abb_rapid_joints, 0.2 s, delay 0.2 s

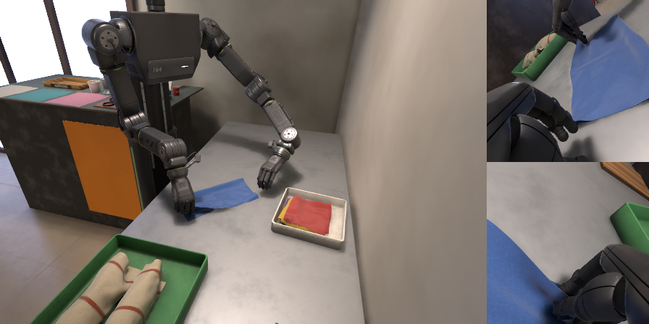R joints -5 -10 3 101 164 66 -163, 444 -182 821, -10 9 -99, 93 -34 -12, 0, tips 13 39 105, 19 46 107, 2 38 105, -10 38 102, -23 39 91. L joints 41 26 -60 53 109 -55 -92, 521 101 830, 2 -24 -97, -7 97 -25, 24, tips 13 -21 104, 18 -58 106, 4 -58 105, -10 -58 102, -23 -59 92. Torso joints 851. Base. Camera 1053 -570 1383, -61 63 -48, 71 70 3
T_ROB_R: MoveAbsJ [-5.0,-10.2,2.8,101.4,164.1,66.1,-162.6], vmax, fine, tool0;
T_ROB_R: g_MoveTo 0.0;
T_ROB_R: Set_thumb [13.3,39.0,104.7];
T_ROB_R: Set_index [18.9,46.2,106.7];
T_ROB_R: Set_middle [2.3,37.9,105.1];
T_ROB_R: Set_ring [-10.3,37.7,102.2];
T_ROB_R: Set_little [-23.2,39.5,91.3];
T_ROB_L: MoveAbsJ [41.0,25.8,-60.3,53.2,109.4,-55.0,-91.7], vmax, fine, tool0;
T_ROB_L: g_MoveTo 24.4;
T_ROB_L: Set_thumb [12.8,-21.1,104.1];
T_ROB_L: Set_index [18.0,-58.1,105.6];
T_ROB_L: Set_middle [3.7,-58.0,105.1];
T_ROB_L: Set_ring [-10.4,-58.1,102.4];
T_ROB_L: Set_little [-22.8,-59.5,91.9];
Set_torso [851.3];
Set_base [0.0,0.0,0.0];

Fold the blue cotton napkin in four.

T_ROB_R: MoveAbsJ [-5.0,-10.2,2.8,101.4,164.1,66.2,-162.6], vmax, fine, tool0;
T_ROB_R: Set_thumb [15.8,64.4,92.1];
T_ROB_R: Set_index [15.2,26.2,97.9];
T_ROB_R: Set_middle [3.9,32.1,101.6];
T_ROB_R: Set_ring [-10.3,37.8,102.3];
T_ROB_L: MoveAbsJ [40.1,34.7,-62.4,67.6,109.0,-47.5,-80.0], vmax, fine, tool0;
T_ROB_L: g_MoveTo 24.2;
T_ROB_L: Set_thumb [12.7,-21.2,104.1];
T_ROB_L: Set_index [18.0,-58.0,105.6];
T_ROB_L: Set_middle [3.0,-58.6,104.9];
T_ROB_L: Set_ring [-10.4,-57.6,102.2];
T_ROB_L: Set_little [-23.5,-59.0,91.9];
Set_base [0.0,0.1,0.0];
